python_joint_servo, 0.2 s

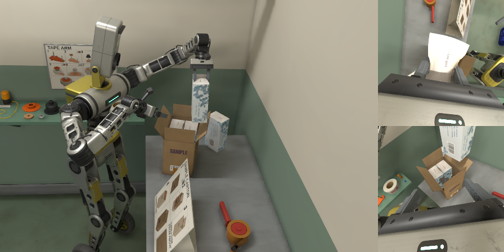R joints 92 43 -67 126 104 -54 3, 335 26 465, 9 82 -57, 99 -11 0, 110. L joints 118 53 -76 85 112 -105 -18, 455 257 550, 23 -30 -93, -86 -52 -4, 50. Torso joints 477. Base. Camera 1122 -1228 1400, -36 74 -56, 88 47 7
right.servo_j([1.606, 0.753, -1.162, 2.206, 1.809, -0.937, 0.057])
right.gripper.move(0.110)
left.servo_j([2.057, 0.924, -1.325, 1.475, 1.949, -1.840, -0.309])
left.gripper.move(0.050)
torso.move(0.477)
base.move(0.000, 0.000, 0.000)

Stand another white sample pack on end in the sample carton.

left.servo_j([2.039, 0.925, -1.280, 1.540, 2.049, -1.872, -0.349])
left.gripper.move(0.048)
